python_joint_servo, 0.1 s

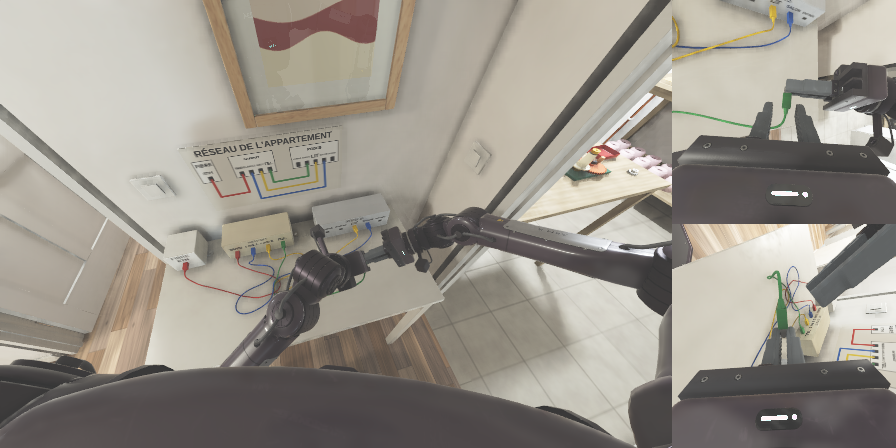R joints 75 49 -107 93 -27 37 -36, 451 -53 172, -15 84 -52, 12 54 83, 7. L joints -8 11 -41 129 12 -78 48, 402 -22 215, 51 -35 -79, 17 -85 49, 30. Torso joints 856. Base. Head 5 52. Camera 130 5 740, 61 5 -79, 9 -100 0
right.servo_j([1.316, 0.857, -1.868, 1.624, -0.472, 0.646, -0.626])
right.gripper.move(0.007)
left.servo_j([-0.147, 0.187, -0.715, 2.259, 0.206, -1.359, 0.845])
left.gripper.move(0.030)
torso.move(0.856)
base.move(0.000, 0.000, 0.000)
head.move(0.087, 0.907)

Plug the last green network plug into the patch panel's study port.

right.servo_j([1.309, 0.855, -1.867, 1.613, -0.458, 0.667, -0.647])
right.gripper.move(0.000)
left.servo_j([-0.157, 0.171, -0.719, 2.255, 0.200, -1.346, 0.840])
head.move(0.085, 0.907)
